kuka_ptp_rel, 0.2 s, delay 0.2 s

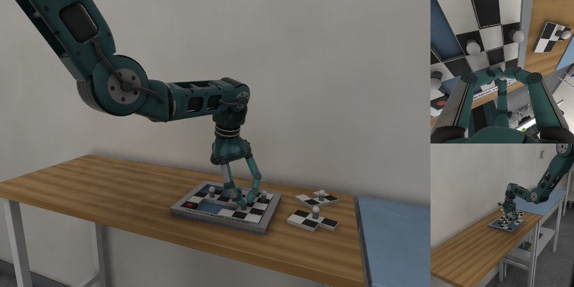R joints 49 24 68 14 -85 99, 349 -362 43, -32 -28 -91, -80 -44 41, 9, tips 0 -13 152, 11 6 152, -11 6 152. Torso joints 769. Camera -274 -293 328, 97 0 -24, 0 -100 1

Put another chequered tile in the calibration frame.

PTP_REL {A1 -0.01, A2 -0.07, A3 0.15, A4 -0.01, A5 -0.05, A6 0.02}
GRIP(17.8)
SET_thumb({thumb_x 0.0, thumb_y -3.7, thumb_z 0.2})
SET_index({index_x 3.7, index_y 2.2, index_z 0.3})
SET_middle({middle_x -3.7, middle_y 2.2, middle_z 0.3})
